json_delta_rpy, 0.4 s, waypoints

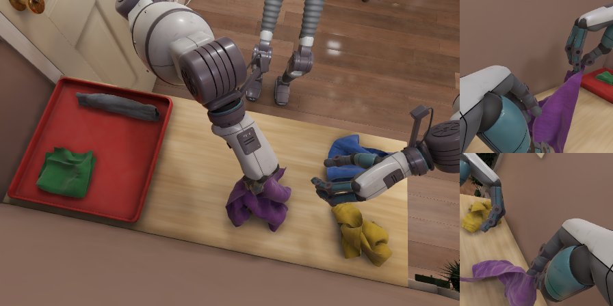R 847 -130 214, 11 4 -99, 78 62 11, 0, tips 18 63 148, 32 68 155, 5 65 154. L 810 58 156, -18 -62 -76, -89 43 -14, 44, tips 21 -26 153, 30 -90 155, 6 -90 154. Base. Camera 980 -177 765, -29 -1 -96, -14 99 3

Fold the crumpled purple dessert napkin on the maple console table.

{"right": {"position": {"x": -19.9, "y": -10.7, "z": 34.8}, "rotation": {"roll": -1.0, "pitch": -2.2, "yaw": -7.1}, "thumb": {"thumb_x": 7.2, "thumb_y": 19.5, "thumb_z": -10.6}, "index": {"index_x": -3.1, "index_y": -24.3, "index_z": -11.7}, "middle": {"middle_x": 1.5, "middle_y": -10.0, "middle_z": -5.2}}, "left": {"position": {"x": -13.4, "y": -15.1, "z": 3.6}, "rotation": {"roll": -9.2, "pitch": 5.8, "yaw": 5.7}, "thumb": {"thumb_x": 0.1, "thumb_y": 0.3, "thumb_z": 0.0}, "index": {"index_x": -0.1, "index_y": 0.5, "index_z": 0.0}, "middle": {"middle_x": 0.0, "middle_y": 0.3, "middle_z": 0.3}}}
